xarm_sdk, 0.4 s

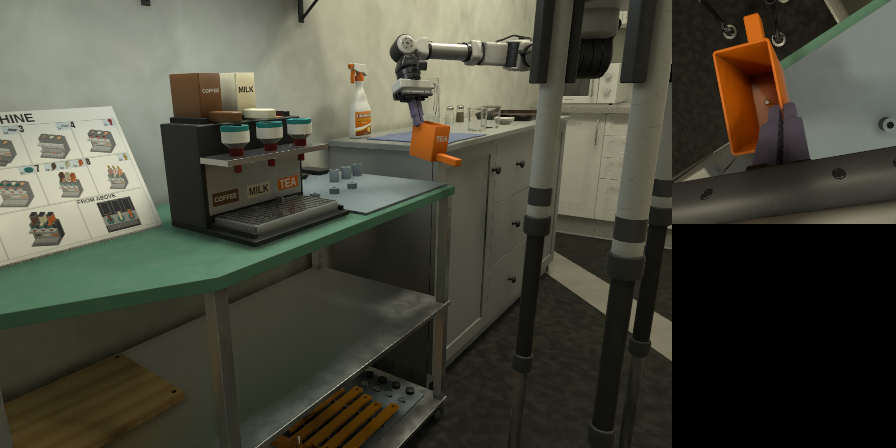R 521 300 989, -39 -10 -91, -36 93 6, 2. Base. Camera -873 785 1103, 95 -16 -27, -17 -98 -3
arm.set_servo_cartesian([521.0, 300.3, 989.4, 176.4, -23.6, -157.4])
arm.set_gripper_position(18)
base.move(0.0, 0.0, 0.0)

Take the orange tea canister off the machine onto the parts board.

arm.set_servo_cartesian([542.6, 381.7, 974.2, 178.7, -27.9, -164.4])
arm.set_gripper_position(0)
base.move(0.0, 0.1, 0.0)
